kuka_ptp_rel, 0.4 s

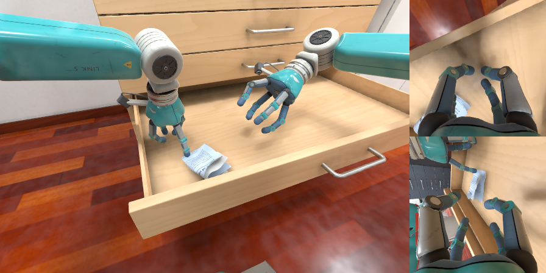R joints 35 57 -18 93 111 -78 127, 455 -261 375, -17 81 -56, -48 -56 -67, 74, tips 0 -45 123, 24 0 123, 0 43 123, -34 0 131. L joints 91 9 -78 67 -129 76 105, 538 -67 309, 23 -1 -97, 90 39 21, 77, tips 0 17 123, 17 0 123, 0 -74 123, -17 0 123. Torso joints 17. Camera 164 -29 606, 72 -27 -64, -34 -94 0

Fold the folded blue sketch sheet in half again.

R: PTP_REL {A1 2.72, A2 -5.31, A3 -2.84, A4 -1.81, A5 -2.30, A6 -2.41, A7 -13.99}
R: SET_ring({ring_x 17.3, ring_y 0.0, ring_z -4.6})
L: PTP_REL {A1 -0.13, A2 0.02, A3 -0.09, A4 0.08, A5 -0.11, A6 -0.06, A7 0.10}
L: GRIP(75.4)
